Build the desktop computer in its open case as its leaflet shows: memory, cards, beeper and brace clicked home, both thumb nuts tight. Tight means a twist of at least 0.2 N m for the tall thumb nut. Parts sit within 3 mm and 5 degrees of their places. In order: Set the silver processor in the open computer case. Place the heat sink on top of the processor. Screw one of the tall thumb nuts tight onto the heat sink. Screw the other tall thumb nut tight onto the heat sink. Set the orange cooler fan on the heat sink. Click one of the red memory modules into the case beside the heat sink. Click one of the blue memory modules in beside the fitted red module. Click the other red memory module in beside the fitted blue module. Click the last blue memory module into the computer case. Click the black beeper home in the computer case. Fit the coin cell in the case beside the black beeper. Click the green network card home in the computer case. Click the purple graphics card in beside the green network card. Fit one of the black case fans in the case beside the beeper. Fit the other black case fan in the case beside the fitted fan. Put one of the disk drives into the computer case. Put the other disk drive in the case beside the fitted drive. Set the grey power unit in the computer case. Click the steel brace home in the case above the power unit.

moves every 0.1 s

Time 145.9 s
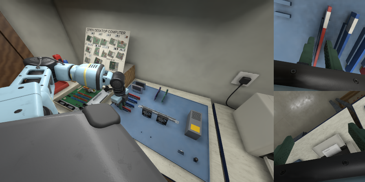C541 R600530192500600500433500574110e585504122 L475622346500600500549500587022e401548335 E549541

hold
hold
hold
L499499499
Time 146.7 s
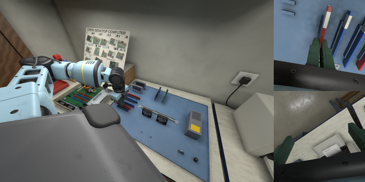C541 R600530192500600500433500574110e586504122 L475615346501600500549499587004e400547334 E549541

L500486501
hold
L500500500
hold
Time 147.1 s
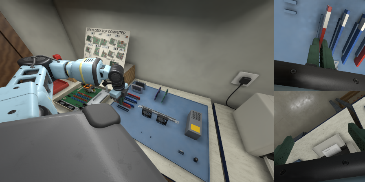C541 R600530192500600500433501574110e585504122 L475613346501600500549500587004e400547334 E549541

L499497500
L496486502
L490474505
L478470509500499500500
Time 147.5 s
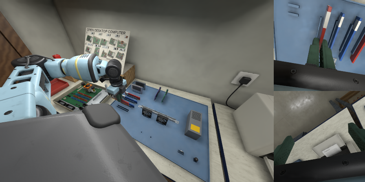C541 R600530192500600500433500574110e585504122 L472605347501600500549499587004e397546332 E549541

L466472513e475500479
Re498498500 L458481517500498501500e472504475
L455488518
L454494519500499500500
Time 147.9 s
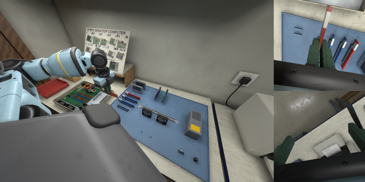C541 R600530192501600500433501574110e585504122 L454597354501600500547500588004e386546321 E549541

L453498519500499501500
L454498519500498501500e482505477
L454499519
L453500519500499500500
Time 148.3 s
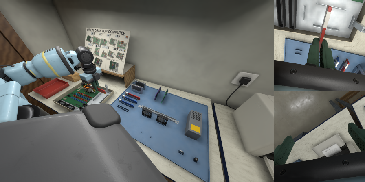C541 R600530192500600500433500574110e585504122 L433597362500600499545500589004e378548311 E549541

L453501518501498500500
L453502519e492503486
L454505519500499501500
L456511519500499501500
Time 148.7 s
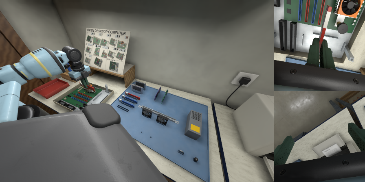C541 R600531192500600500433500574110e585504122 L415598370501600500543500590004e374549304 E549541

L457517518500498501500
L464526514e499504498
L473534511501499500500e500507500
L485533507
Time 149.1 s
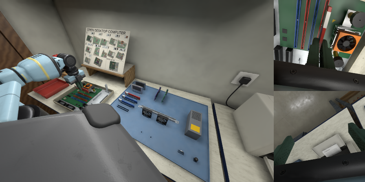C541 R600530192500600500433500574110e585504122 L397611376500600500541500591004e374550303 E549541

L495527503
L500516500
hold
hold
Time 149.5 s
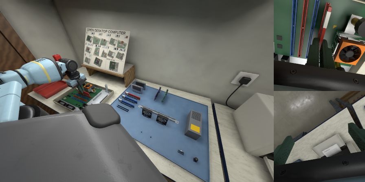C541 R600530192500600500433500574110e585504122 L397617376500600500541500591004e374550304 E549541

hold
L500505500
L501509501
L501509501
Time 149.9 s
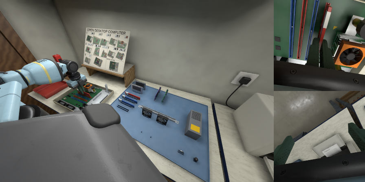C541 R600530192500600500433500574110e585504122 L397619377500600500541500591004e374550304 E549541

L500506500
L500504500
L500504500
L500504500
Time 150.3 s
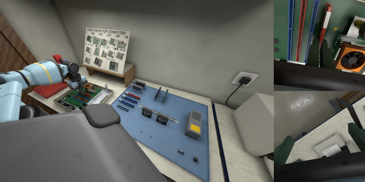C541 R600530192500600500433500574110e585504122 L397621377500600500541500591004e375550305 E549541

L500503500
L500504500
L500504500500500500500
L500505500
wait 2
L500501500
L500498500
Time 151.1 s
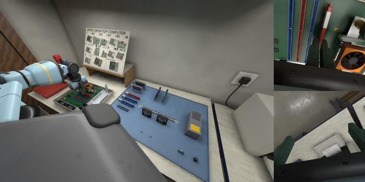C541 R600530192500600500433500574110e585504122 L397621377500600500541500591004e375550305 E549541

hold
hold
L500497500500500500515
L500497500500500500505
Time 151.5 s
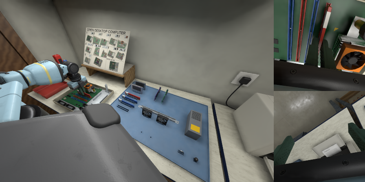C541 R600530192500600500433501574110e585504122 L397621376500600500541500591006e375550304 E549541

L500498500
hold
L500498500
L500486500e499502498
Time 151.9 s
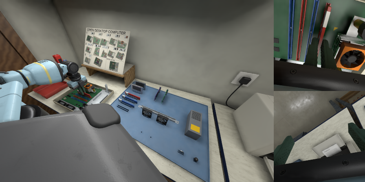C541 R600530192500600500433501574110e585504122 L397620376500600500541500591008e375550304 E549541

L502472500e499501497
L511464497e499498497
L522463494
L534472491500501500500
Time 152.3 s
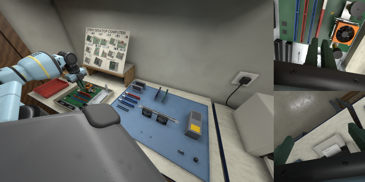C541 R600530192500600500433501574110e585504122 L404604375500600501541499591008e374549303 E549541

L544483489500502500514
L548492487
L549496487499501500500e509501516
L551498487e510502517
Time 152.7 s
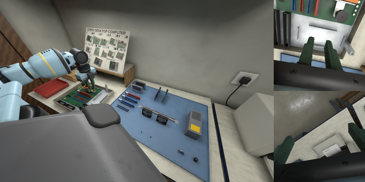C541 R600530192501600500433501574110e585504122 L425600370500600500543500590022e377548308 E549541

L551499487500502500500e513500521
L550500486
L550500487
L550501487500501499500
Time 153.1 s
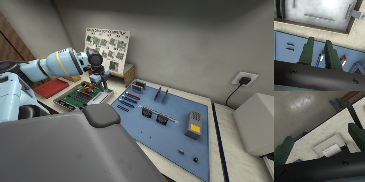C541 R600531192500600500433501574110e585504122 L448601364500600501545500589022e384547318 E549541

L550502487500502499500
L549504487
L549507487500502500500
L547513487
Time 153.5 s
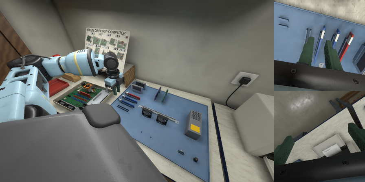C541 R600530192500600500433501574110e585504122 L467602359500600501547499588022e396546330 E549541

L543518488
L531523492499501499500
L516524496
L506516498
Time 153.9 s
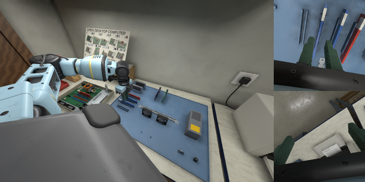C541 R600530192500600500433501574110e585504122 L481613355500600500548500588022e407547338 E549541

hold
hold
hold
L498511500
L497521500500501500500
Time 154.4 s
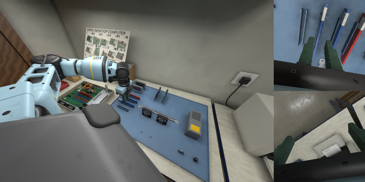C541 R600530192500600500433500574110e585504122 L481615355500600500548500588022e407547338 E549541

L498523500
L500518500
L500510499
hold
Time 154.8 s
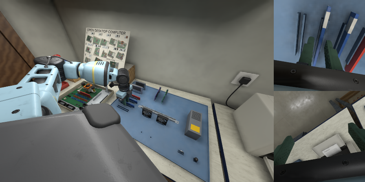C541 R600530192500600500433500574110e585504122 L480623355500600500549500587022e408549339 E549541

hold
L500500501501500500478
hold
L500500500
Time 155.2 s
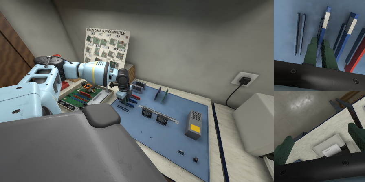C541 R600530192500600500433500574110e585504122 L480623355500600501549499587005e408549339 E549541

hold
L500498500
L500491500
L500484500
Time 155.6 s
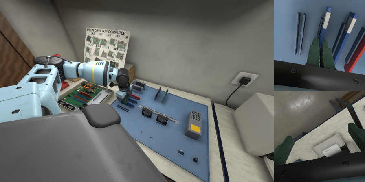C541 R600530192500600500433500574110e585504122 L480621355500600501549499587004e407548338 E549541

L500478499
L500477499
L500485500
hold
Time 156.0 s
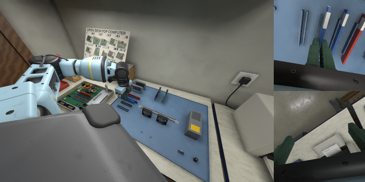C541 R600530192500600500433500574110e585504122 L481613355500600501549499587004e406547338 E549541

hold
hold
L495486501
L488471503
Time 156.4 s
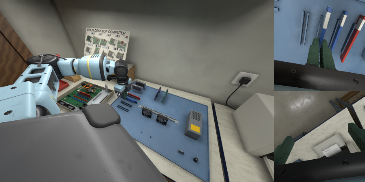C541 R600530192500600500433500574110e585504122 L479608355500600501549499587004e405547337 E549541

L474469506500499501500
L461475508499499501500
Re500500501 L454482509499499500500e467502474
L451488510500498500500e468506472
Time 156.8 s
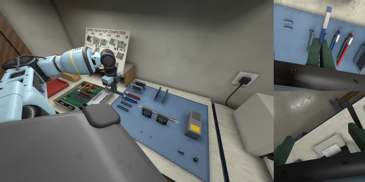C541 R600530192500600500433500574110e585504122 L464599358500600500548500588004e393546329 E549541

L450494510
L449498510500499501500
L450499511500499501500
L449499512500498500500e480505474
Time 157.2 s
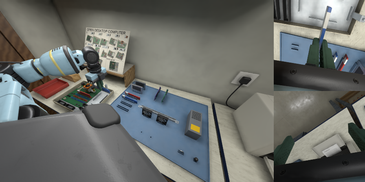C541 R600530192500600500433500574110e585504122 L442597363500600500546500589004e381547315 E549541

L450500511e483507475
L449501510500499501500
L449502510500498501500
L451504511
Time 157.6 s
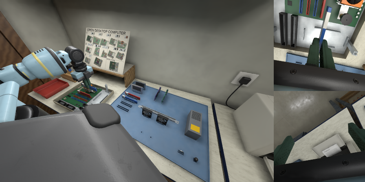C541 R600530192500600500433500574110e585504122 L417598368500600500543500590004e375549305 E549541

L451510511500499500500e492503484
L454516510500499500500e494505487
L461526508500498501500e496504492
L469534507e498504496
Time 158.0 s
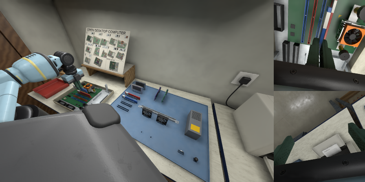C541 R600530192501600500433500574110e585504122 L398607372500600499542501591004e372551300 E549541

L483534504
L494529501
L499516500
hold
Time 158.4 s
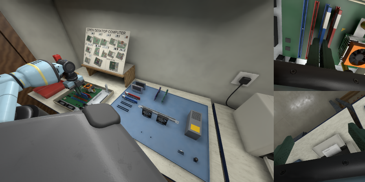C541 R600530192500600500433500574110e585504122 L395617372499600499542501591004e372552300 E549541

hold
hold
L501505500501500499500
L502510500
L501510500
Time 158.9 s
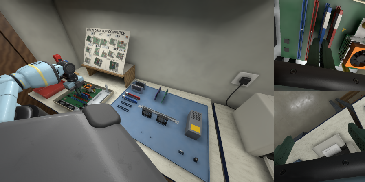C541 R600530192500600500433500574110e585504122 L395619372500600500542500591004e372552299 E549541

L500507501
L500505500
L500503500
L500503500
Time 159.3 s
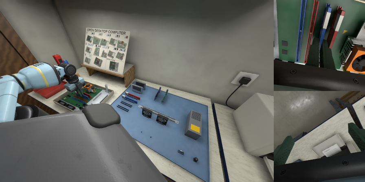C541 R600530192500600500433500574110e585504122 L395621372500600500542500591004e372552300 E549541

L500504500
hold
L500504500500500499500
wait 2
L501500500
L501497500
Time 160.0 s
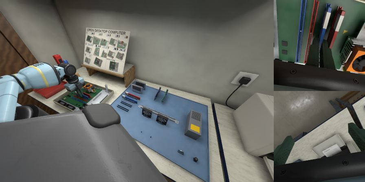C541 R600530192500600500433500574110e585504122 L395621372500600500541500591004e372552300 E549541

hold
hold
L501497500500500500514
L501497500500500500505
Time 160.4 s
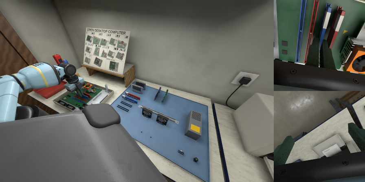C541 R600530192500600500433501574110e585504122 L395621372500600501541500591011e372552300 E549541

L500496499e500503499
L500485501e498501497
L501473500e498499498
L510464499
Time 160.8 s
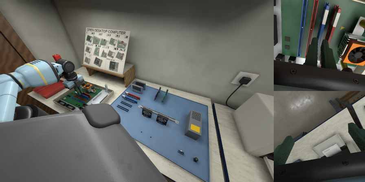C541 R600530192500600500433501574110e585504122 L395614372500600500541499591008e372552299 E549541

L521463499
L534472500500501500500
L545483501500501500514
L550491501499501500500e511500522
